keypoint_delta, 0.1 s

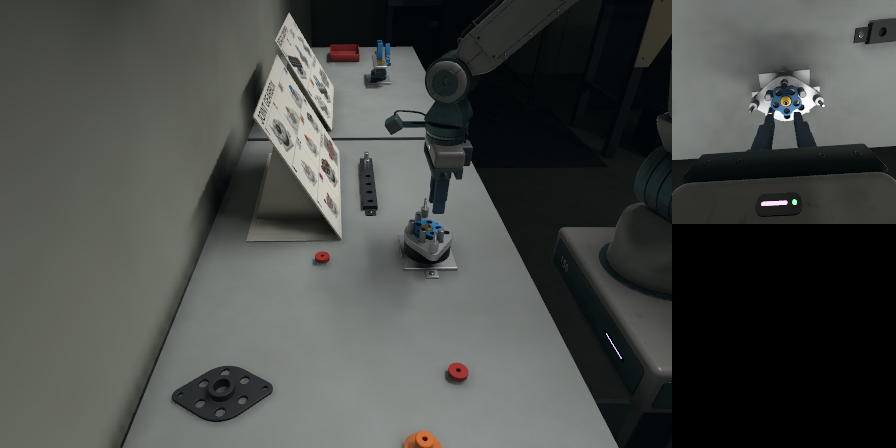R 177 443 749, -1 100 0, 1 0 100, 27. Camera 563, -1 55 84, 100 1 0

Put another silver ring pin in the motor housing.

R483496552502500499502500499
